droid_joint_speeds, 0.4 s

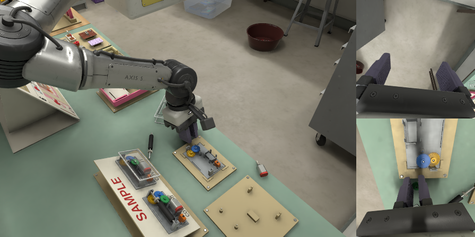R joints 93 47 -124 124 60 -60 79, 428 -208 26, 20 3 -98, 14 -99 0, 14. L joints 89 46 -75 70 84 -103 24, 625 384 252, 0 0 -100, 0 -100 0, 94. Torso joints 294. Camera 786 -500 571, -56 41 -72, 62 79 -3

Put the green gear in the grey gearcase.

[-0.02, -0.01, 0.00, -0.02, -0.02, 0.01, 0.00, 0.85, 0.00, 0.00, 0.00, 0.00, 0.00, 0.00, 0.00, 0.00, 0.002]
